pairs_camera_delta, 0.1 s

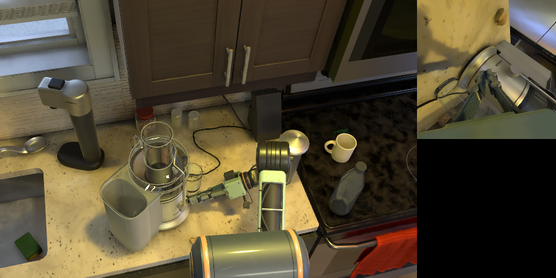R -48 212 1685, -93 34 16, -5 30 -95, 6. Base. Camera 1553, 5 -60 -80

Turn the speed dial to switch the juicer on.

position x=+0 y=-2 z=+2 rotation rx=-13.0 ry=-0.9 rz=+0.5 grip=+15 | base forward=+0 left=+0 turn_left=+0.0
